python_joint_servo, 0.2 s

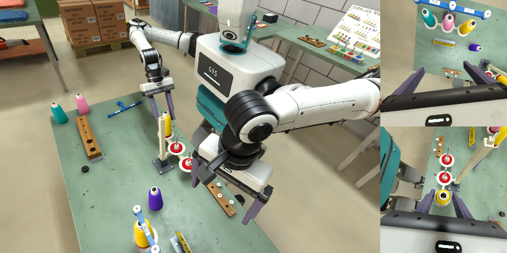R joints 96 53 -90 133 -80 61 -10, 323 -54 901, 1 50 -87, 100 0 1, 56. L joints -14 132 20 95 -49 88 -143, 409 390 1048, 0 0 -100, 34 -94 0, 128. Torso joints 275. Base. Camera 610 525 1499, -42 -58 -70, -84 53 6
right.servo_j([1.675, 0.917, -1.577, 2.330, -1.397, 1.070, -0.178])
right.gripper.move(0.056)
left.servo_j([-0.237, 2.306, 0.357, 1.662, -0.859, 1.542, -2.488])
left.gripper.move(0.128)
torso.move(0.275)
base.move(0.000, 0.000, 0.000)

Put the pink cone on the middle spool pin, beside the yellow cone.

right.servo_j([1.691, 0.917, -1.559, 2.327, -1.369, 1.085, -0.178])
left.servo_j([-0.236, 2.306, 0.356, 1.663, -0.860, 1.542, -2.488])
